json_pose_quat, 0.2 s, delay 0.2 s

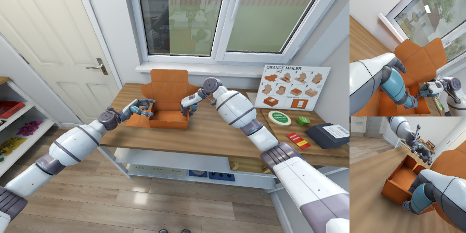R 704 -81 49, 3 4 -100, 4 100 4, 0, tips 21 40 153, 25 66 153, 9 56 73. L 693 142 124, -3 -100 -9, -100 2 2, 64, tips 21 -1 154, 21 -115 155, 8 -54 93. Base. Head 0 48. Camera 167 0 622, 67 0 -74, 0 -100 0
{"right": {"position": [0.704, -0.081, 0.049], "rotation": [0.014, 0.022, 0.999, 0.021], "gripper": 0.000, "thumb": [0.021, 0.040, 0.153], "index": [0.025, 0.066, 0.153], "middle": [0.009, 0.056, 0.073]}, "left": {"position": [0.693, 0.142, 0.124], "rotation": [0.486, 0.521, -0.525, 0.466], "gripper": 0.064, "thumb": [0.021, -0.001, 0.154], "index": [0.021, -0.115, 0.155], "middle": [0.008, -0.054, 0.093]}, "base": [0.000, 0.000, 0.000], "head": [0.000, 0.839]}

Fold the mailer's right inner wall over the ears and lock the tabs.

{"right": {"position": [0.704, -0.079, 0.025], "rotation": [0.001, 0.023, 0.999, 0.026], "thumb": [0.022, 0.053, 0.150], "index": [0.025, 0.064, 0.152], "middle": [0.009, 0.056, 0.080]}, "left": {"position": [0.699, 0.143, 0.123], "rotation": [0.487, 0.521, -0.524, 0.465], "index": [0.021, -0.116, 0.155], "middle": [0.008, -0.055, 0.092]}, "base": [0.000, 0.000, -0.001]}
